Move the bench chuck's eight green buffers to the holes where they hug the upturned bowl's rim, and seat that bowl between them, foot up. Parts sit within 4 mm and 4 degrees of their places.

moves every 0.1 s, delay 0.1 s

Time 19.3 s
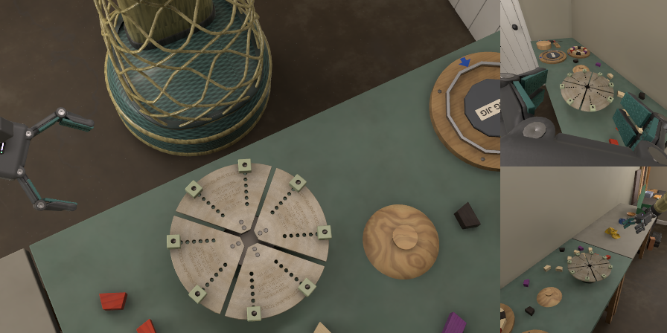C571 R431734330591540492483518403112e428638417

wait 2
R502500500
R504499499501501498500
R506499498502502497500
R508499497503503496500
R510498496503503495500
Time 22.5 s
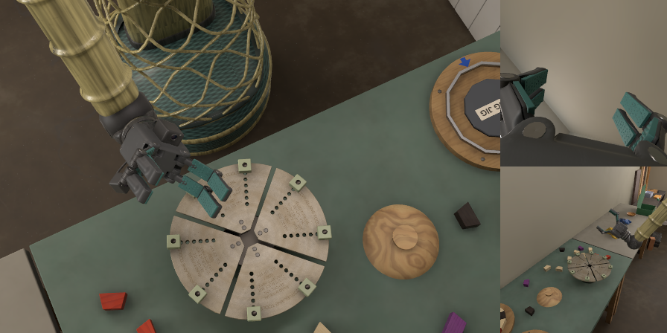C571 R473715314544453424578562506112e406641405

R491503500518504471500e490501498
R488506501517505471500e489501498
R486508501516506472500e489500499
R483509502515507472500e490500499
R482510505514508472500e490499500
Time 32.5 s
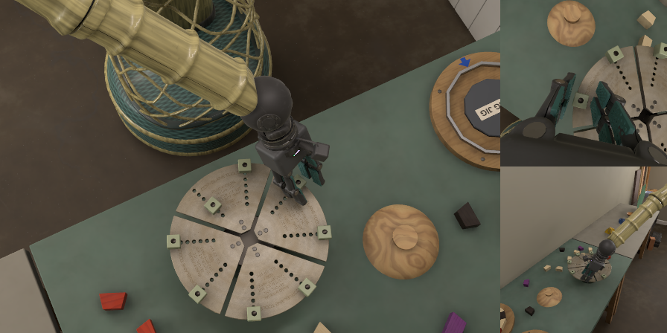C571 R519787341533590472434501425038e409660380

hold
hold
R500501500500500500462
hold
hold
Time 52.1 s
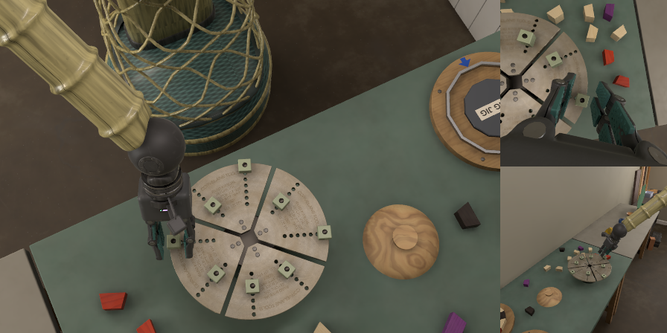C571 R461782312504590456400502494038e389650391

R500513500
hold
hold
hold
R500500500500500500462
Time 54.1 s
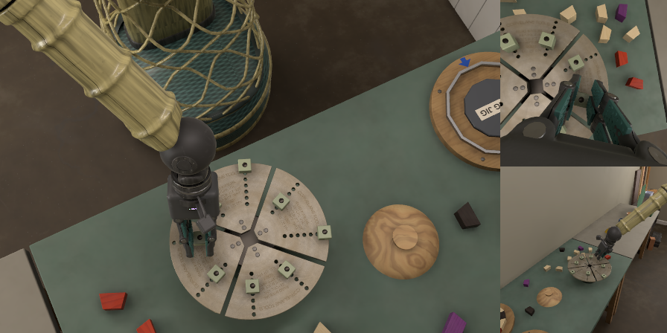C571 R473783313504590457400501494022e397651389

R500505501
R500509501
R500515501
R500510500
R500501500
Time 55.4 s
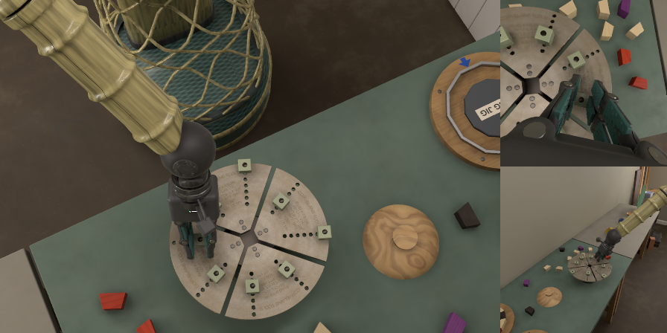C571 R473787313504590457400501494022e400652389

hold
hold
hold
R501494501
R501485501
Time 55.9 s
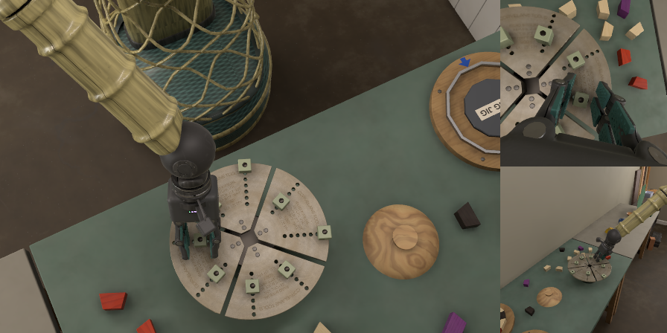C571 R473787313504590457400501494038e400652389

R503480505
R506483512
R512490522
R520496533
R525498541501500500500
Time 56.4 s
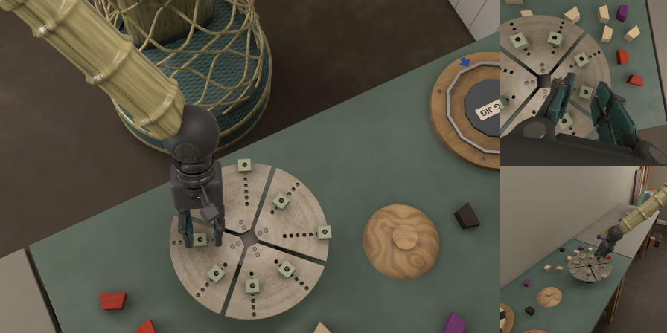C571 R475779319504590457400502494038e398648394

R527499545
R526500546e527488521
R524501543501500500500e526489520
R520503534e522494514
R513509522e518498507
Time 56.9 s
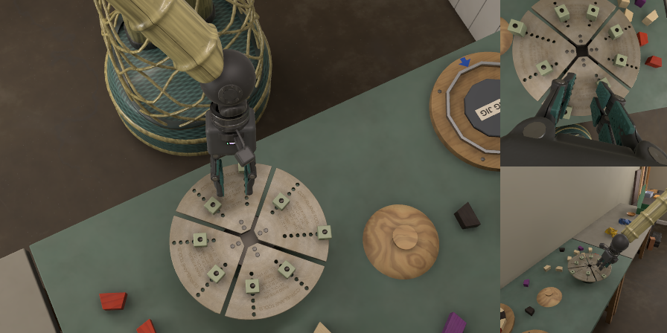C571 R489779342504591458400501494038e412641405

R507514511501500500500e516502501
R502519504e517505497
R500517501e513505496
Re506503498
hold
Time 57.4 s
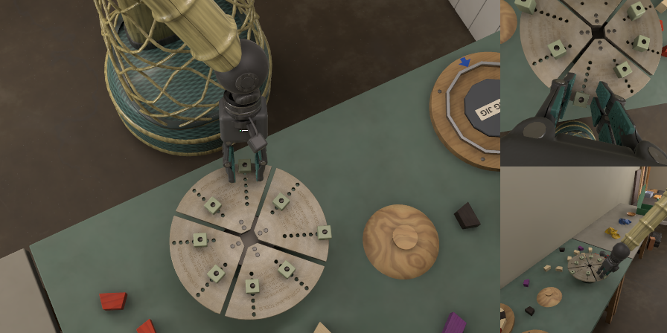C571 R493786349504591459400501494038e422642406

R500499500
hold
R501500500500500500462
hold
hold
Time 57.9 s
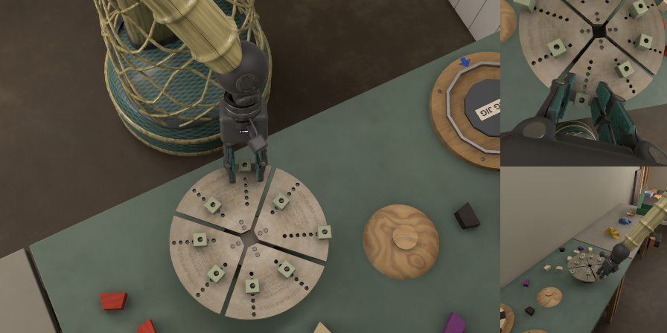C571 R493787349504591459400501494036e422642406

hold
hold
hold
R500496500
R500489500
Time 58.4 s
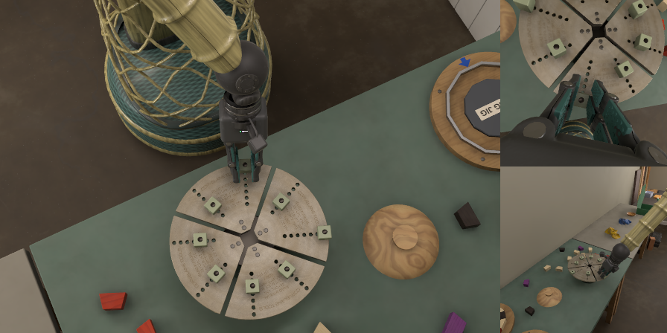C571 R493787349504591459400501494022e422642406

R500485497
R501487492
R501492483
R502498474
R502502474
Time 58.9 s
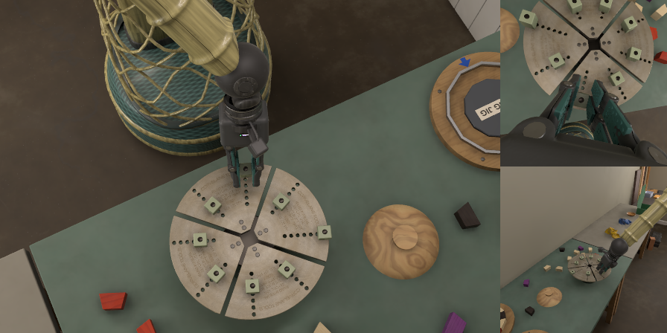C571 R494781342504591459400501494022e416643402

R501505483
R500505493
R500504499
R500504500
R500504500
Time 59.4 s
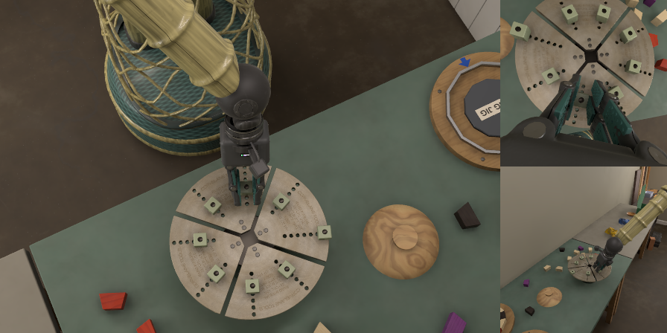C571 R494783337504591459400501494022e416646399

R501507501
R501513501
R501512501
R500504501
R500501501
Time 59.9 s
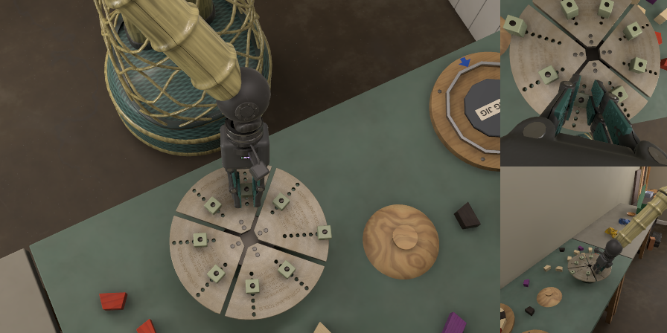C571 R494787337504591458400501494022e419646399

hold
hold
R500500501501500500516
hold
hold
hold
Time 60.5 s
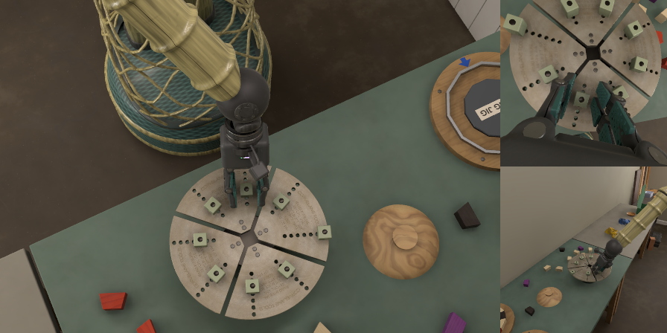C571 R494787337504591459400502494038e419647398

R501494500
R501485499e492495505
R505480497e492495505
R511484495499500500500e497500500
R522491488e508505494
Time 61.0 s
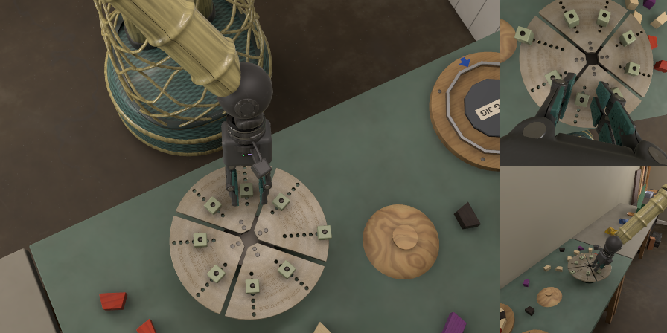C571 R496780336504591458400502494038e416645399

R534496480499500500500
R542498477498500500500
R546499475
R546500475498500500500
R543501475497499500500
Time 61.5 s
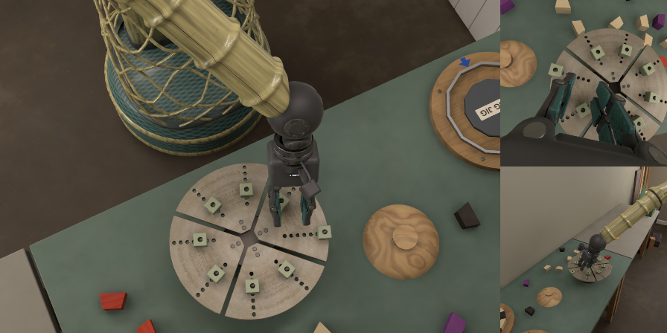C571 R518778323503590456400501494038e430655391

R535504481
R523507488498500499500
R511512493
R504518498
R501517500
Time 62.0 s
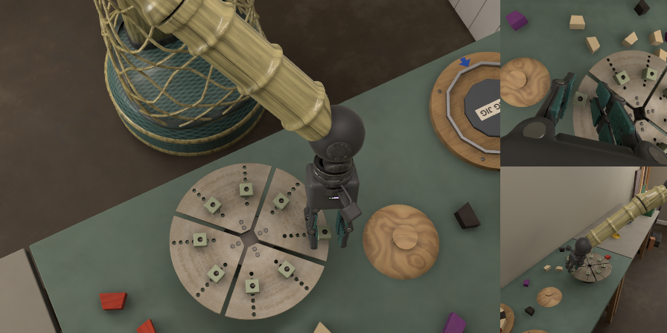C571 R529784317504589454400501494038e441662387

hold
hold
R499499501
hold
hold
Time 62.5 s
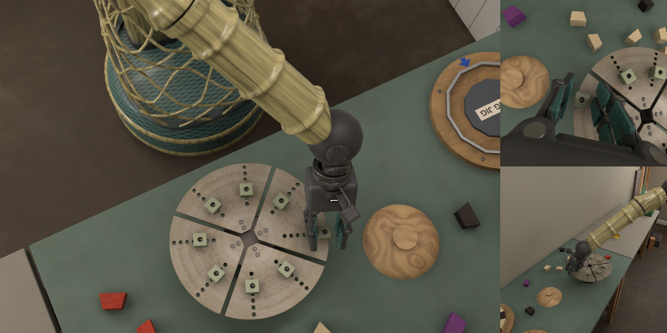C571 R529786317504589454400501494038e442663387

hold
R499500500
hold
hold
hold
R500500501500500500462
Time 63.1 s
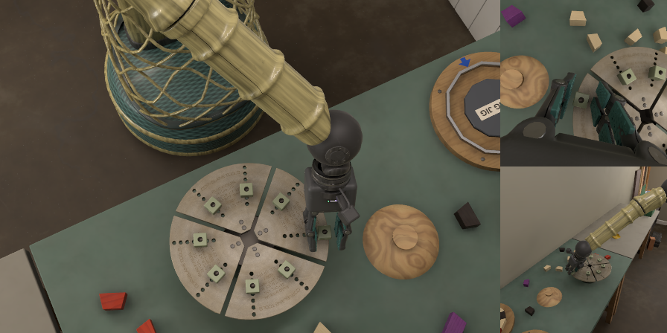C571 R529786317504589454400501494038e442663387

hold
hold
hold
R500496500
R500489500e497496503
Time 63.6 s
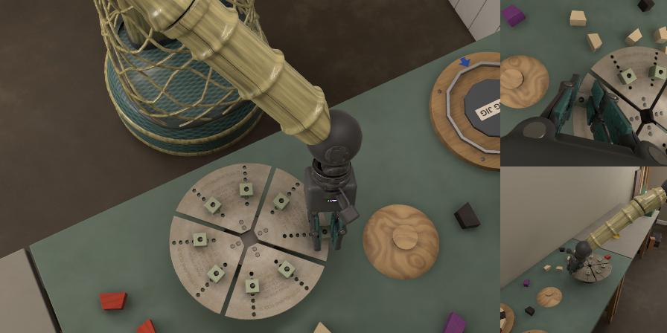C571 R529786317504589454400501494022e442663387

R497485499e493493504
R492486499e490492504
R483491499
R474497499
R475501499
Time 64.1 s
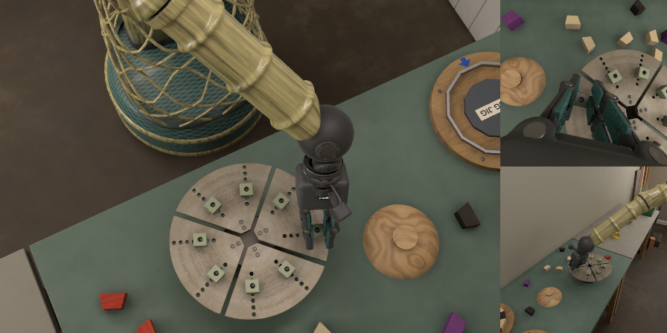C571 R524781317504589454400502494022e437659389

R483504499
R492506500
R498505500
R500504500
R500503500
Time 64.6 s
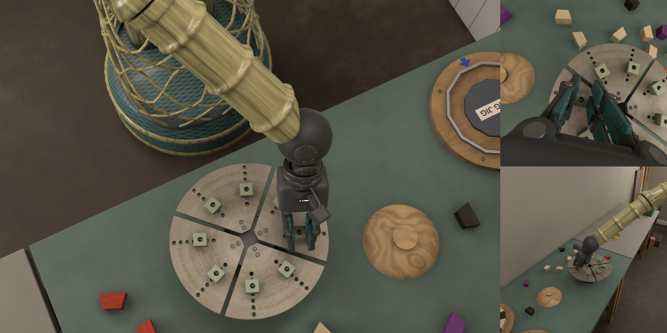C571 R517783316504589454400501494022e432658388

R500507500
R501514500
R501513500
R501504500
R500501500
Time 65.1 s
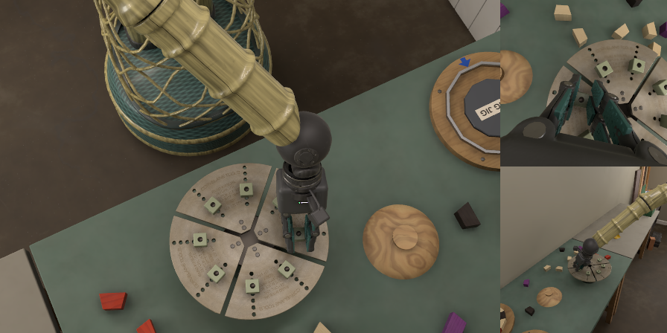C571 R517786316504589454400501494022e434659388

hold
hold
R500500500500500500534
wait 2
R501500500
hold
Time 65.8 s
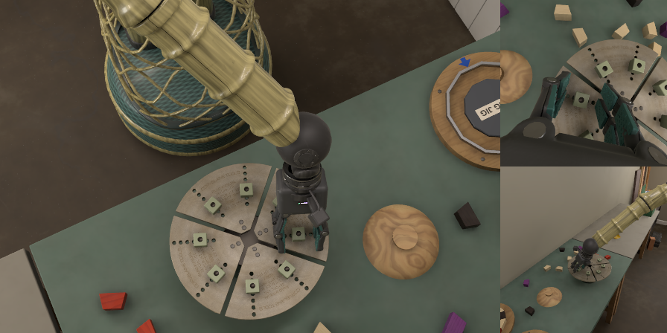C571 R517787316504589454400501494056e434659387

hold
R500494500
R501485501500499500500
R504481501500498500500
R510484501500495500500
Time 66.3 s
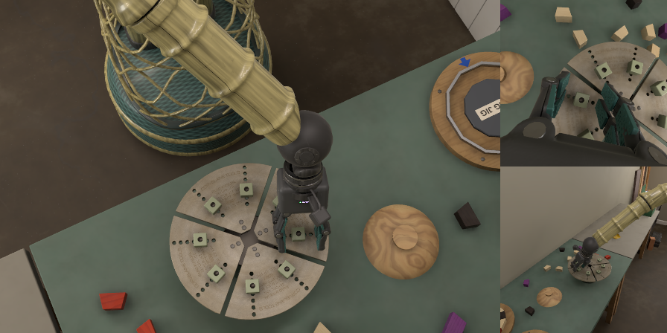C571 R518784316504589454400501493056e432658388

R522490500500492500500
R535496500500489500500e509510493
R545499502500486500500e514515490
R550500503500484500500e515519486
R551500503500483500500e516521485
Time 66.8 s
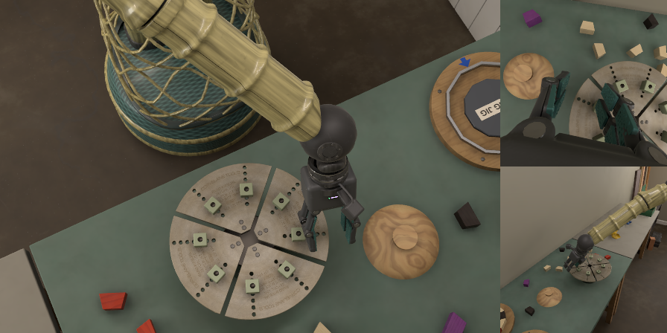C571 R535779317513589456404501473056e436664383

R551500502500483499500e516523484
R551502502500483499500e517525484
R547504502500484499500
R540509502500486499500
R531514502499488499500
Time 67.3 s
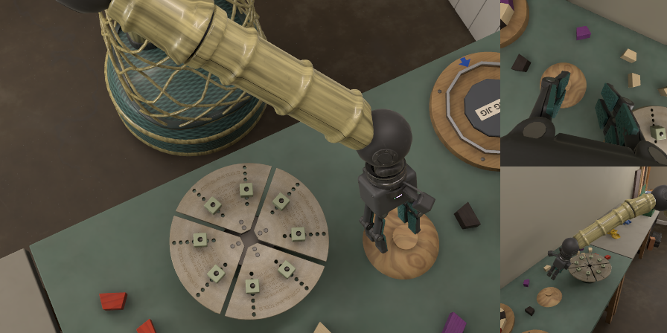C571 R562780319526589463417501445056e446678375

R524519502499489499500
R517525502500489499500
R511529501500489499500
R505531500500490500500
R501524501500492500500
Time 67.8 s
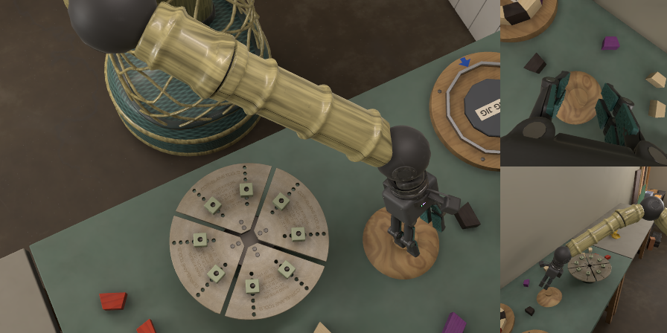C571 R572793319533589468430501429056e449691368

R500511501
hold
hold
hold
R500509500500500500514
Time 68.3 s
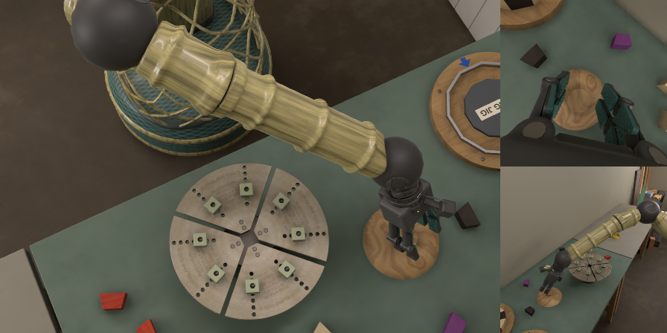C571 R572797319535589470434501425056e449693366

R500517500
R500519500
R500515500e505504501
R500508501
R500502501
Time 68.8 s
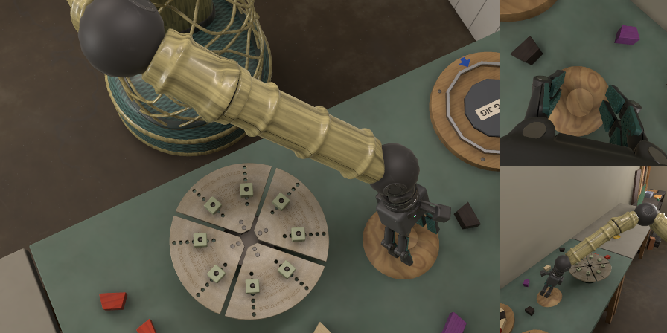C571 R572805319535589470434501425070e452696366

hold
hold
R500500500500500500460
R500500501500500500460
R500499501500500500460
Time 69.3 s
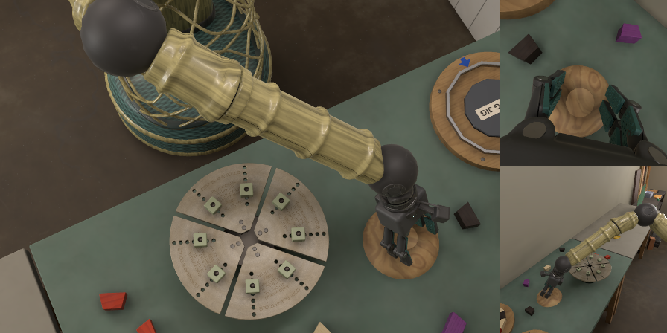C571 R572806319535589470434501425054e451696366

R500499500500500500460
R500500500500500500490
R500500500500500500490
R500498500500500500490
R500488500
R500476500
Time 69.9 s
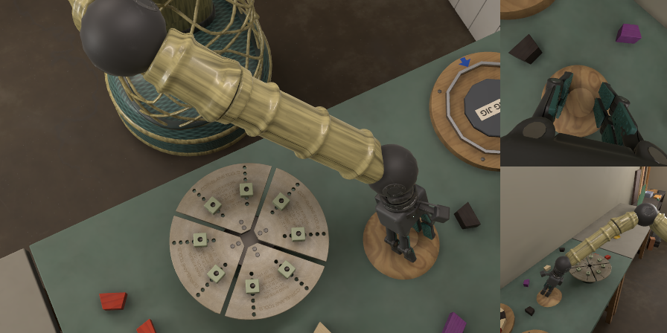C571 R572805319535589470434501425047e451696366

R500463501500502500500
R499456500500503500500
R495458500500503500500
R490465500500503500500e488479508
R483470499500504500500
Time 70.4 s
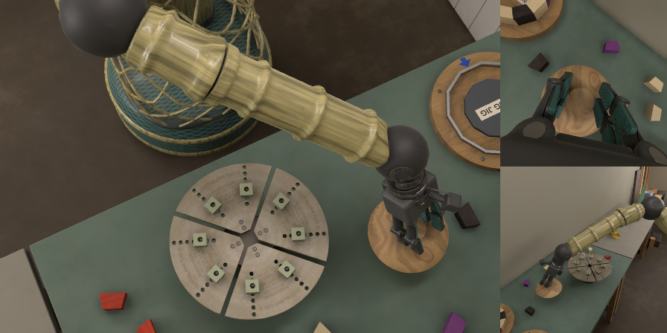C571 R571785319534589469431501428047e446688368

R477473499500504500500
R469477498500503500500
R461480497500504500500
R453484497501505500500
R447488497501505501500
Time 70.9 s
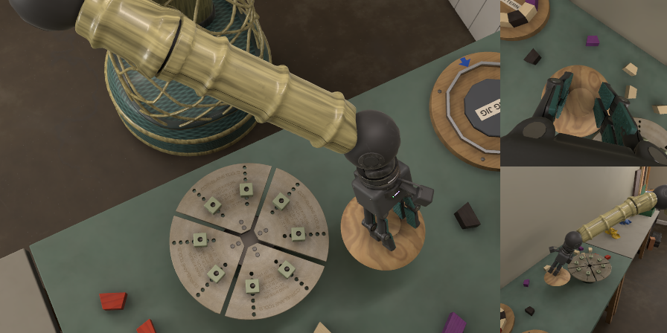C571 R551771318532588466425501434047e428673372

R444494497500505501500e459480508
R444497497500505501500e461481509
R444499497501505501500e459485508
R444500497501505501500e459488507
R443501496500506501500
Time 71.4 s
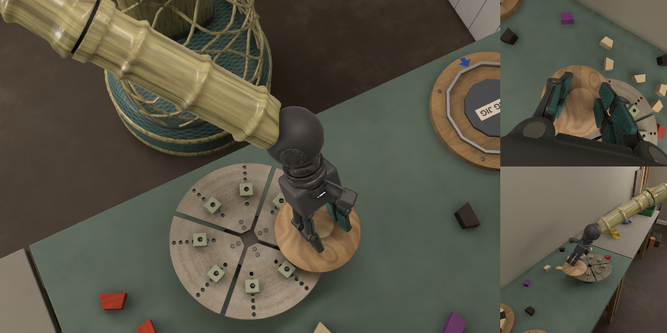C571 R520770316528589463419501441047e405664376

R446501497500505501500
R454503498500504500500
R463507498500504500500
R476510498
R489511499
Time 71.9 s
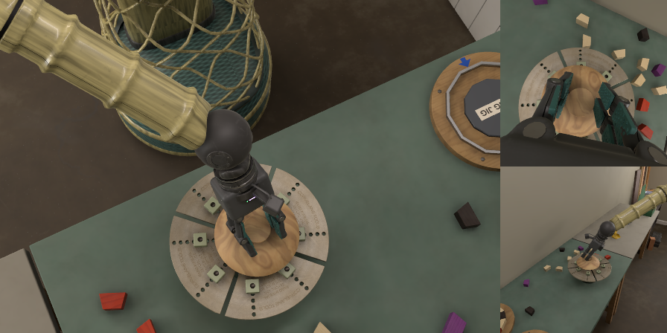C571 R497772314526588461415502447047e388661379

R496506500
hold
R500499501
hold
hold
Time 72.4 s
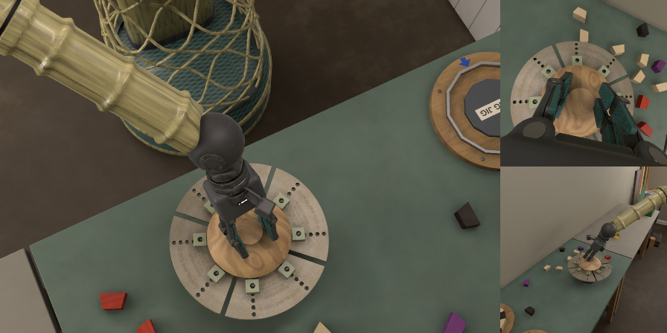C571 R496774314525589461415501448047e388661379

hold
R500502500
R500505501
R500507501
R500507500
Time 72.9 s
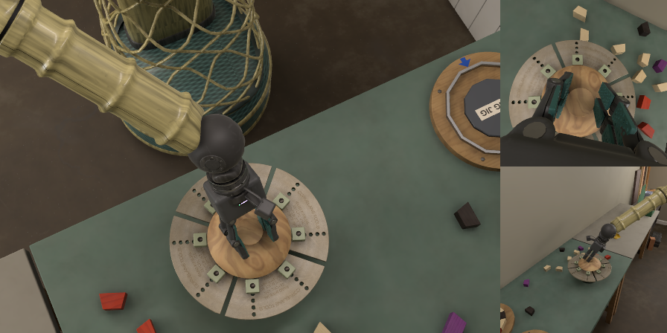C571 R496776314525589461415501448047e388662379

R500510500
R500514500
R500512500
R500506500
R500503500
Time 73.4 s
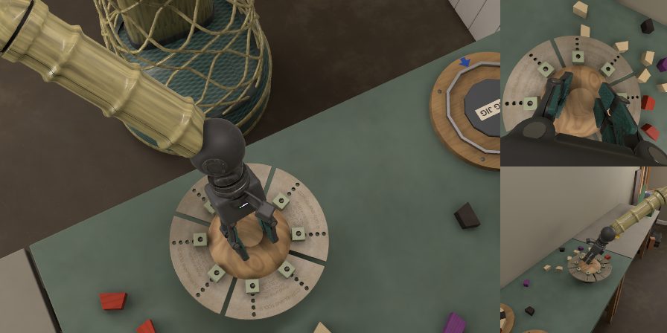C571 R496780314525588461415501448047e391662377

R500500500
hold
hold
R500500500500500500540
R500500500500500500540
R500500500500500500540
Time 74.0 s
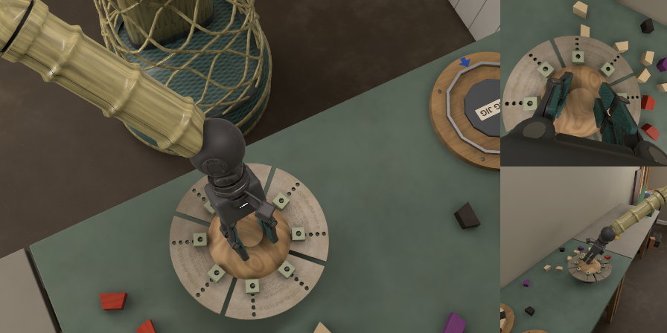C571 R496780314525589461415501448055e391662378

R500499501500500500525
hold
hold
R501497499
R500490498
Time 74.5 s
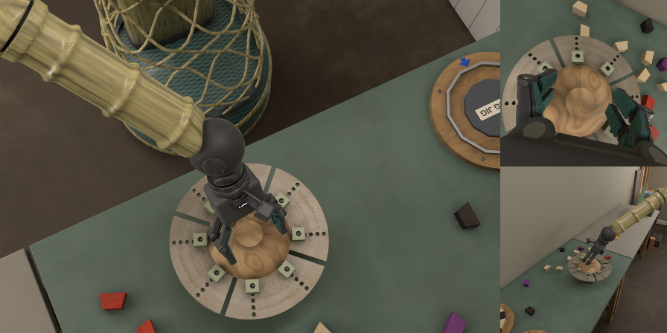C571 R496780314525589461415501448090e390662378

R498488496502499499500
R496492492505497497500
R495499487508494495500
R494502483510492493500
R493502482511492491500
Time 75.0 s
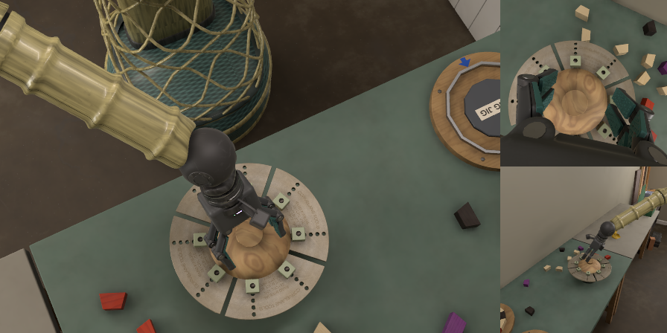C571 R494776310532590471418510443090e376674370

R493501483511492491500
R494501487508493493500
hold
R501499500
R502498502500500500500
